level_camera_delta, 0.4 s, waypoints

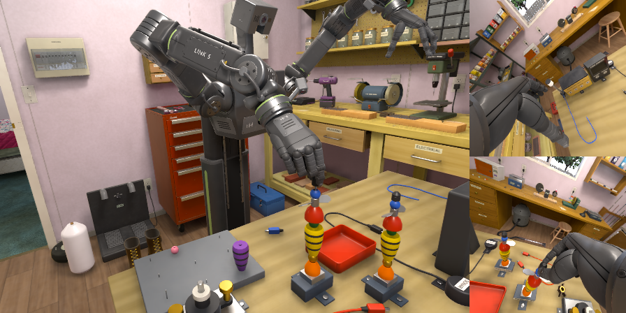R 126 186 441, 32 94 8, 24 0 -97, 4, tips 13 27 104, 13 49 106, 6 38 53, -8 36 47, -18 35 43. L 473 -7 817, 0 100 0, -66 0 75, 81, tips 13 10 103, 18 -89 104, 3 -90 105, -11 -90 102, -24 -88 86. Base. Camera 419, -2 31 95, 100 5 0

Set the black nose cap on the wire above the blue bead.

R500506500500499500496t500511496i502489496m500500500r500499500l500500500 L500500500500500500500 B500500500
